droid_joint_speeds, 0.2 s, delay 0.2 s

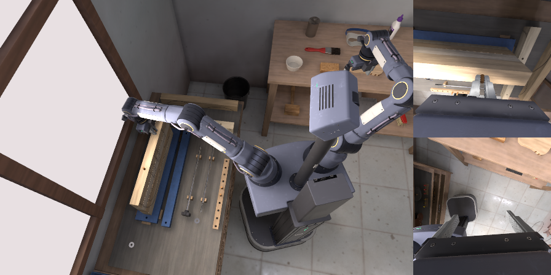R joints 9 -1 -4 98 -20 79 -10, 355 -370 400, 0 0 -100, 0 -100 0, 110. L joints 41 38 -21 51 4 88 11, 370 630 276, -8 -20 -98, 92 -38 0, 8. Torso joints 594. Base. Camera -368 391 1517, 46 -1 -89, -20 -98 -9

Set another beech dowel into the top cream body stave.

[0.00, 0.00, 0.00, 0.00, 0.00, 0.00, 0.00, 0.00, -0.01, -0.01, 0.00, 0.02, 0.00, -0.01, 0.01, 0.74, 0.000, 0.000, 0.000, 0.00]
